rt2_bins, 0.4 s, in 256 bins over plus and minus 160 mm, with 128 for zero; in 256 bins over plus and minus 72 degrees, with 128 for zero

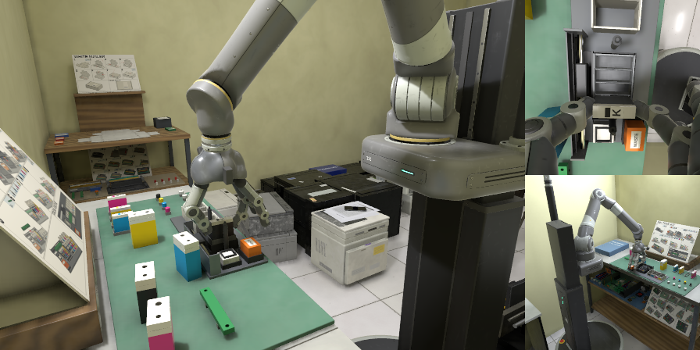R 509 -83 79, -1 -14 -99, -99 -13 3, 42, tips 0 -33 175, 30 99 175, 0 33 177, -30 95 176. Camera 650 628 394, -31 -91 -28, -94 33 -3

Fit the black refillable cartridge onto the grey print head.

0 128 128 124 128 128 128 209 128 128 128 128 128 128 128 128 128 128 128 128
